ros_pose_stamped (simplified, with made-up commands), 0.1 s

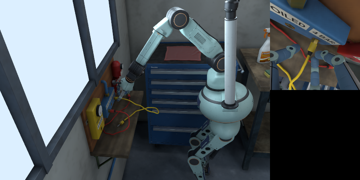R 559 179 941, 52 -10 -85, 5 -99 15, 25, tips 0 -45 146, 8 4 147, -7 4 147. Camera 75 1335 1753, 27 -80 -53, -96 -27 -7
pose: {position: {x: 0.5590, y: 0.1785, z: 0.9408}, orientation: {x: 0.960, y: 0.047, z: 0.269, w: 0.066}}
gripper: {position: 0.0250}
thumb: {thumb_x: 0.0000, thumb_y: -0.0448, thumb_z: 0.1461}
index: {index_x: 0.0076, index_y: 0.0041, index_z: 0.1470}
middle: {middle_x: -0.0072, middle_y: 0.0039, middle_z: 0.1466}

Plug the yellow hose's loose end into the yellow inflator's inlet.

pose: {position: {x: 0.5426, y: 0.1868, z: 0.9477}, orientation: {x: 0.958, y: 0.096, z: 0.264, w: 0.049}}
gripper: {position: 0.0243}
thumb: {thumb_x: 0.0000, thumb_y: -0.0452, thumb_z: 0.1462}
index: {index_x: 0.0071, index_y: 0.0042, index_z: 0.1461}
middle: {middle_x: -0.0068, middle_y: 0.0036, middle_z: 0.1463}
